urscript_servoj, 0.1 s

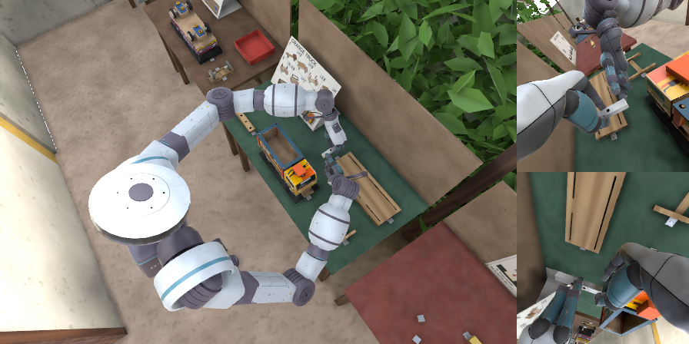R joints 44 20 -26 95 63 -81 139, 735 17 173, 26 95 -14, -4 -14 -99, 19, tips 21 31 153, 22 85 155, 9 54 93. L joints 84 29 -74 69 104 -67 -57, 795 52 180, 1 -3 -100, -3 100 -3, 3, tips 22 -43 153, 24 -76 155, 9 -56 79. Torso joints 543. Base. Camera 197 -449 1574, 16 39 -91, 84 -54 -9
servoj([0.7707, 0.3452, -0.4587, 1.6660, 1.0977, -1.4136, 2.4304]) # right
rq_move(215) # right
set_thumb([0.021, 0.031, 0.153]) # right
set_index([0.022, 0.085, 0.155]) # right
set_middle([0.009, 0.054, 0.093]) # right
servoj([1.4696, 0.5131, -1.2938, 1.2084, 1.8175, -1.1631, -1.0002]) # left
rq_move(249) # left
set_thumb([0.022, -0.043, 0.153]) # left
set_index([0.024, -0.076, 0.155]) # left
set_middle([0.009, -0.056, 0.079]) # left
set_torso([0.543])
set_base([0.000, 0.000, 0.0000])

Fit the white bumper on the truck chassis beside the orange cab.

servoj([0.7838, 0.3223, -0.4726, 1.6434, 1.0831, -1.4058, 2.4300]) # right
rq_move(225) # right
set_thumb([0.021, 0.035, 0.153]) # right
set_index([0.022, 0.082, 0.155]) # right
set_middle([0.008, 0.054, 0.093]) # right
servoj([1.4698, 0.5134, -1.2938, 1.2092, 1.8173, -1.1629, -0.9997]) # left
rq_move(255) # left
set_thumb([0.024, -0.056, 0.149]) # left
set_index([0.026, -0.061, 0.151]) # left
